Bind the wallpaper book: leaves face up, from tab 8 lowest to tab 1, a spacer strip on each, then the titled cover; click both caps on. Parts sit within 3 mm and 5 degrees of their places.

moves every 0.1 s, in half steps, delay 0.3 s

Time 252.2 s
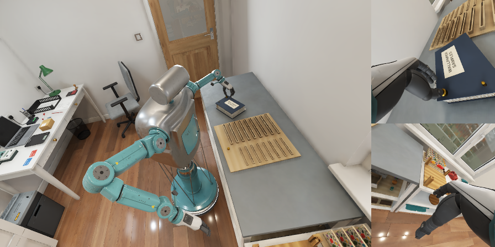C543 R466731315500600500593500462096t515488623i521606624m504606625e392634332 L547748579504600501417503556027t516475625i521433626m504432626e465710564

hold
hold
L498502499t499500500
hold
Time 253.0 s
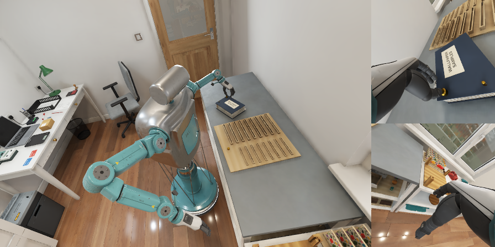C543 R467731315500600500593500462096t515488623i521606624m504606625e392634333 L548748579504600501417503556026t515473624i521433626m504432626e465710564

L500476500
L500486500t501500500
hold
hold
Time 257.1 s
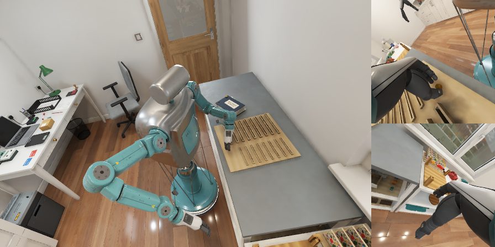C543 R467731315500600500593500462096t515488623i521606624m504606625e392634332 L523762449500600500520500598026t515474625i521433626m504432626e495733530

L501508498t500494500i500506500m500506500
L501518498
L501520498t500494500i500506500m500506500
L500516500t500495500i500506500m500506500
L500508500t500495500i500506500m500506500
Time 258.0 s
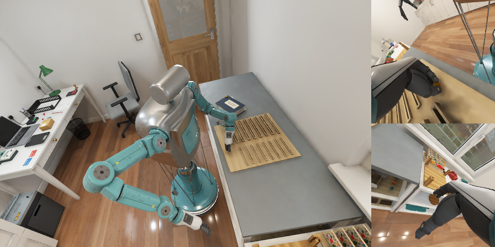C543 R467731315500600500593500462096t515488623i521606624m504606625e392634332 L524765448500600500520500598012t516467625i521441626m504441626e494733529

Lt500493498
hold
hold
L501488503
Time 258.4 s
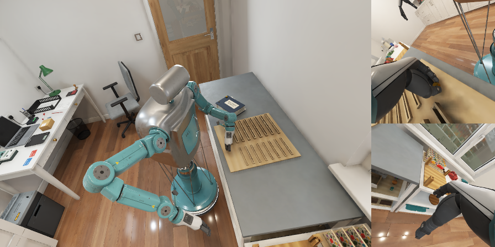C543 R467731315500600500593500462096t515488623i521606624m504606625e392634332 L524766448500600500520500598011t515467624i521441626m504441626e494733529

L501474507
L506462525499496502500t501493498
L511458547498492504500
L517458578499486506500e488474560
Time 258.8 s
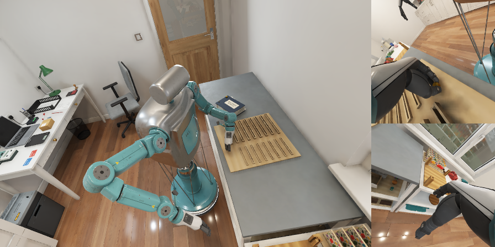C543 R467731315500600500593500462096t515488623i521606624m504606625e392634332 L524764449500600500520500598011t515467624i521441626m504441626e495732530

L522462605498482508500t501492498i499505498e475464579
L522468625498480508500i499506498m500503499e463454591
L522474634500478509500e450448589
L519482636501476507500e437446579
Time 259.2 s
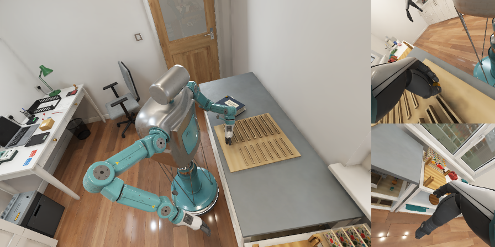C543 R467731315500600500593500462096t515488623i521606624m504606625e392634332 L527755461497600499512502599011t516467624i521441626m504441626e493727542

L511486637502474505500t501491498e424452564
L504490639504472502500e416464545
L501492641504472500500e412472528
L496492642504472500500
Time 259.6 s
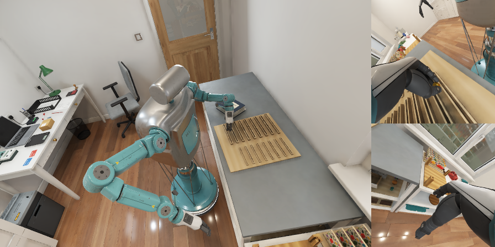C543 R467731315500600500593500462096t515488623i521606624m504606625e392634332 L530750489492600497496503600011t516467624i521442626m504441626e480716559

L492492642505470498500
L486492639503470497500
L484492640504470495500
L482494635506470496500
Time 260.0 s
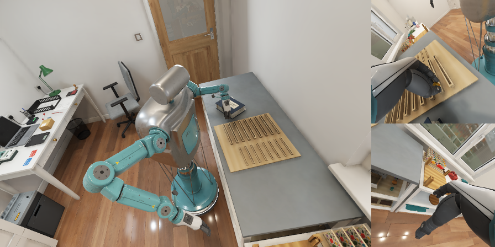C543 R467731315500600500593500462096t515488623i521606624m504606625e392634332 L530748518493600497476501597011t516467625i521441626m504441626e462711563

L482494626506472496500
L482494611503476497500
L483498594503480497500
L487504576503482497500
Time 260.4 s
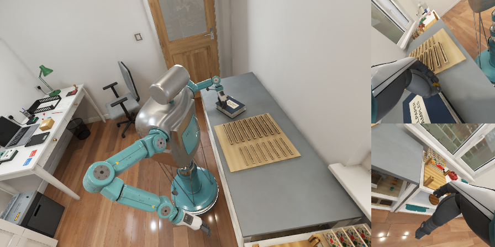C543 R467731315500600500593500462096t515488623i521606624m504606625e392634332 L527746547497600498455500589011t516467625i521441626m504441626e451708562

L491508558503486497500
L494512537503492499500
L495514520
L499510506500498500500
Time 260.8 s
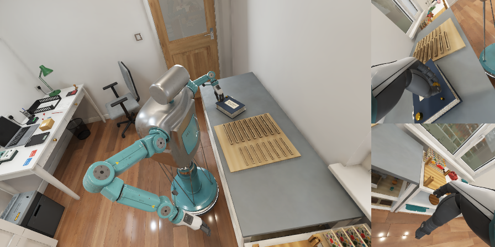C543 R467731315500600500593500462096t515488623i521606624m504606625e392634332 L524745565500600499443501582011t516467625i521441626m504441626e449707562

L499504502
hold
L500500500502500501500
hold
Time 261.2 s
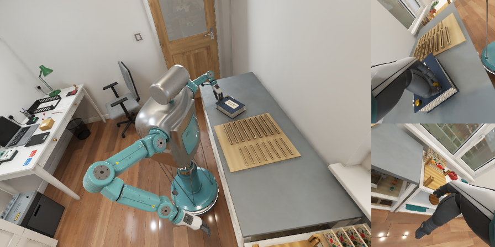C543 R467731315500600500593500462096t515488623i521606624m504606625e392634332 L524747569500600500441500581011t516467625i521441626m504441626e449707562

hold
hold
hold
L501502498497500501500
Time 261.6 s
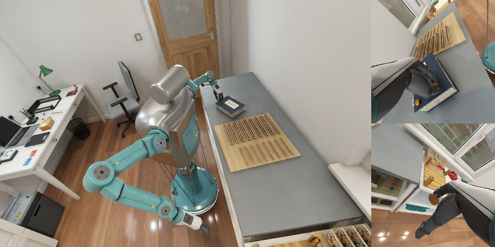C543 R467731315500600500593500462096t515488623i521606624m504606625e392634332 L524747569500600500441500581011t516467625i521441626m504441626e449707562

L501506498
L500508500
L500508500
L500508500
L500510500
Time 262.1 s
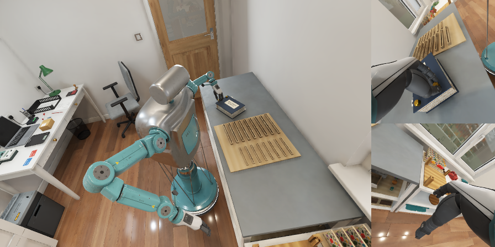C543 R467731315500600500593500462096t515488623i521606624m504606625e392634332 L524748569499600499441500581011t516467625i521441626m504441626e449707562

L500510500
hold
L500502500
hold
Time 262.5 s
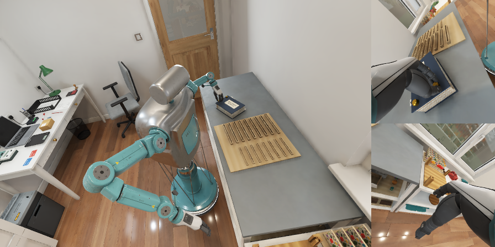C543 R467731315500600500593500462096t515488623i521606624m504606625e392634332 L524750569499600499441500581011t516467625i521441626m504441626e449708561

hold
Lt500496499i500503499m500502499
Lt500499500i500501500m500501500
L500502500t500501500i500499500m500499500
Lt500502500i500498500m500498500
L500500500t500502500i500497500m500497500
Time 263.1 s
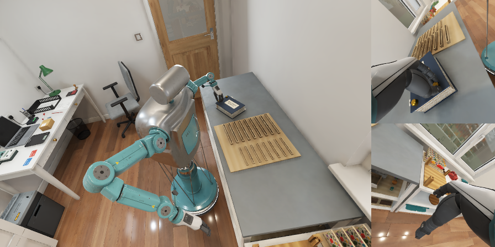C543 R467731315500600500593500462096t515488623i521606624m504606625e392634332 L524751569499600499441500581011t516467625i521441626m504441626e449708561

Lt500503500i500497500m500497500
Lt500506500i500493500m500493500
Lt500504500
hold
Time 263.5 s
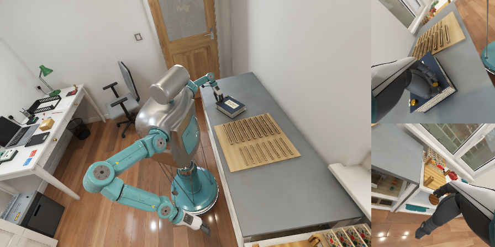C543 R467731315500600500593500462096t515488623i521606624m504606625e392634332 L524751569499600499441500581016t515469625i521439626m504438626e449708561

Lm500499500
hold
hold
L500498500
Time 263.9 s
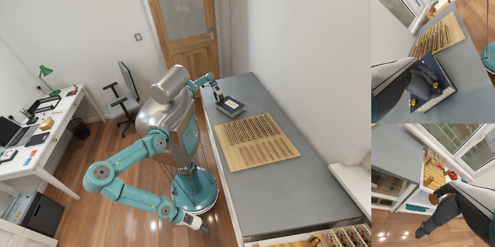C543 R467731315500600500593500462096t515488623i521606624m504606625e392634332 L524751569499600499441500581027t515474625i521432626m504432626e449708561

L500496500
L501490498
L503482499
L507480494
L516484485
L519492482
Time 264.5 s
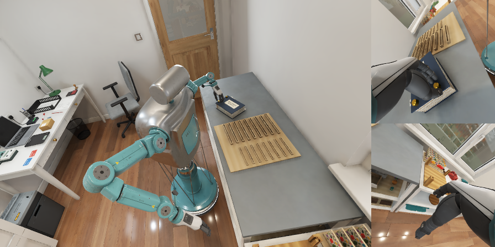C543 R467731315500600500593500462096t515488623i521606624m504606625e392634332 L524749568499600499441500581027t515474625i521432626m504432626e449708562

L517500486
L511502490
hold
hold
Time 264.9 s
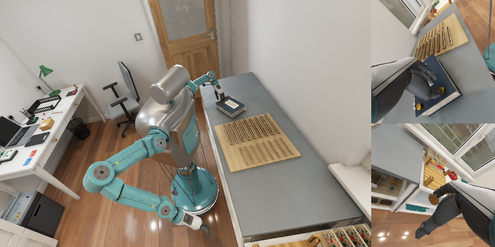C543 R467731315500600500593500462096t515488623i521606624m504606625e392634332 L527747566499600499441500581027t515474625i521432626m504432626e451708562

hold
L500504500
L500508500
L500512500
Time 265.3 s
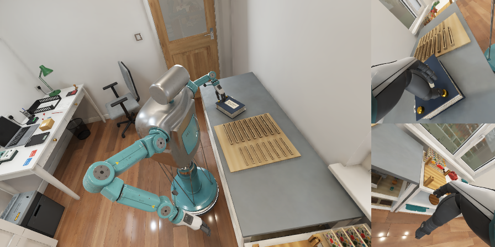C543 R467731315500600500593500462096t515488623i521606624m504606625e392634332 L528747565499600499441500581027t515474625i521432626m504432626e452708562

L500512500
L499516502t500500499
L499520502t500500499
L500524500
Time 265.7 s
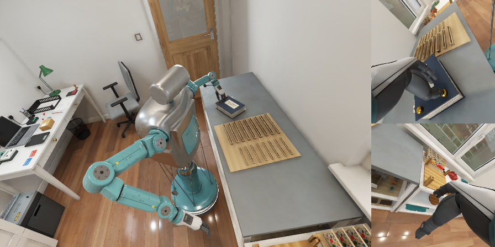C543 R467731315500600500593500462096t515488623i521606624m504606625e392634332 L528748565500600499441500581027t515474625i521432626m504432626e452708562

L500528500t499500500
L499500502t499500501
L499500502
hold
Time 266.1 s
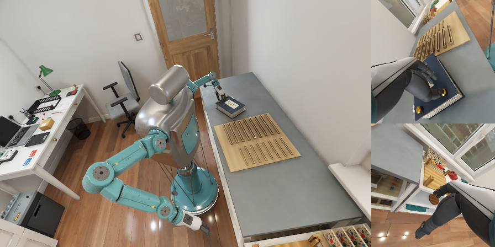C543 R466731314500600500593500462096t515488623i521606624m504606625e392634332 L528748565499600501441499581027t516474623i521432626m504432626e452708562

hold
hold
hold
L498494499t501499500
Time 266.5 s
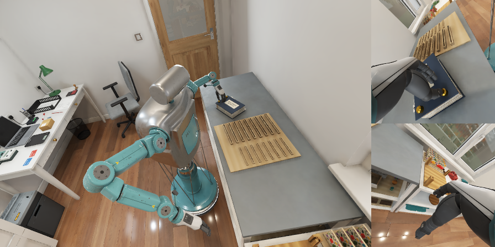C543 R467731315500600500593500462096t515488623i521606624m504606625e392634332 L528748565499600500441500581027t514474624i521432626m504432626e452708562

L498484499
L498476499
L500476500
L500486500
hold
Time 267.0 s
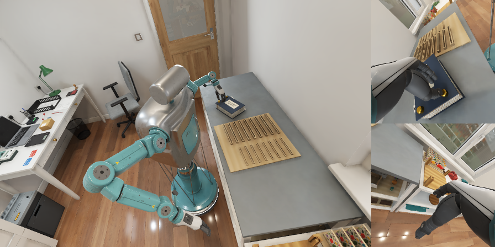C543 R467731315500600500593500462096t515488623i521606624m504606625e392634332 L528746565499600499441500581026t515474624i521432626m504432626e452707563

hold
L499490502
L498476504
L496456514
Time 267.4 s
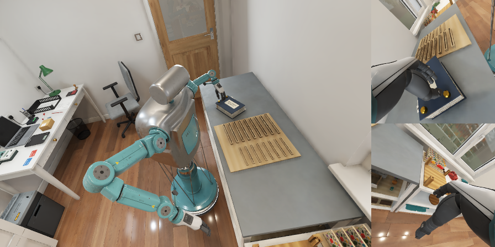C543 R467731315500600500593500462096t515488623i521606624m504606625e392634332 L528743565499600499441500581026t515474624i521432626m504432626e452707563

L491442529
L483436552
L474436570
L473446573
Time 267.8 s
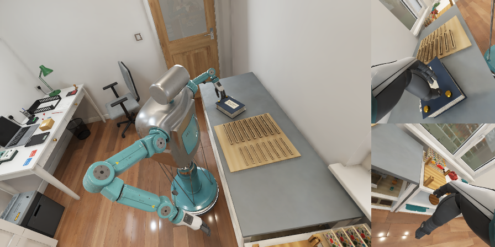C543 R467731315500600500593500462096t515488623i521606624m504606625e392634332 L527737567500600499441500581026t515473624i521432626m504432626e452704565

L474458570500500500500
L479470559
L485478546
L490486531
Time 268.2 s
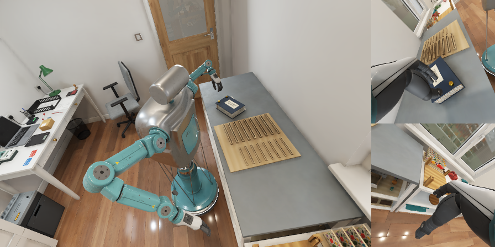C543 R467731315500600500593500462096t515488623i521606624m504606625e392634332 L522724581500600499441501581026t515473624i521432626m504432626e454697570

L493490519
L496496509
hold
hold
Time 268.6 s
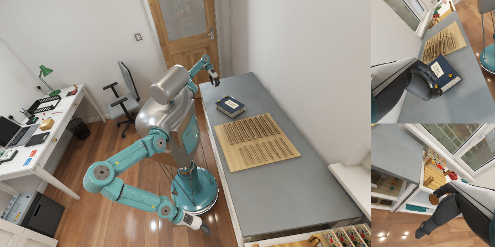C543 R467731315500600500593500462096t515488623i521606624m504606625e392634332 L519720590500600499441501581026t515473624i521432626m504432626e456694571

hold
hold
L500500500
hold
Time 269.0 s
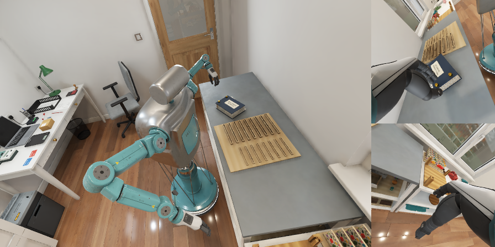C543 R467731315500600500593500462096t515488623i521606624m504606625e392634332 L519720590500600499441501581026t515473624i521432626m504432626e456693572

hold
hold
hold
hold
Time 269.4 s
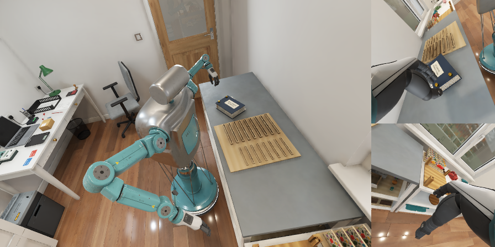C543 R467731315500600500593500462096t515488623i521606624m504606625e392634332 L519720590500600499441501581026t515473624i521432626m504432626e456693572

hold
hold
hold
hold
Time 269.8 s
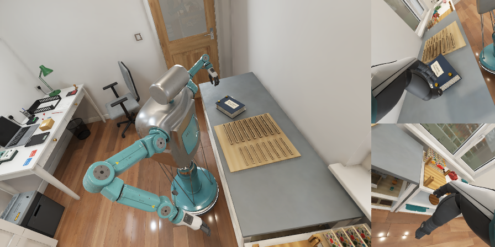C543 R467731315500600500593500462096t515488623i521606624m504606625e392634332 L519720590500600499441501581026t515473624i521432626m504432626e456693572

done
